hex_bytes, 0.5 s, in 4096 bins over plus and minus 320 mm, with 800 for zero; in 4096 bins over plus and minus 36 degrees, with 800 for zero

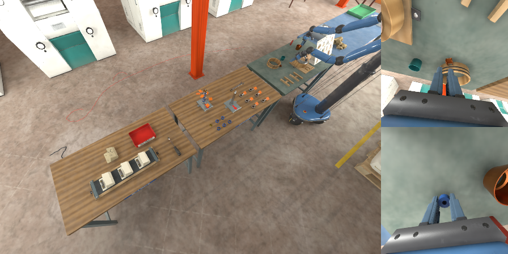R 1687 1418 2252, -1 100 0, -86 0 -51, 27. L 1308 1319 1749, -34 88 34, -70 0 -71, 14. Base. Camera 1446, 1 87 50, 100 -1 0

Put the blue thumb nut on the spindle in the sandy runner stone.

8087F6800800800800C6F800800800800800800DAA800800800
